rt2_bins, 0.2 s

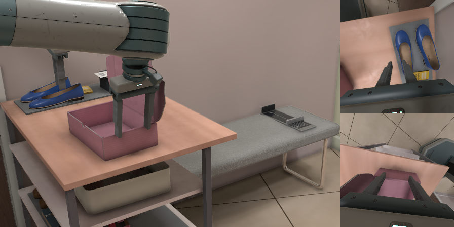R 578 16 827, -3 22 -98, -99 -14 0, 83. L 490 539 839, 1 12 -99, -4 99 12, 36. Base. Camera 178 -1142 1331, 38 85 -36, 90 -42 -5

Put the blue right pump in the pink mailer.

0 128 128 128 128 128 128 88 127 135 127 126 128 137 184 128 128 128
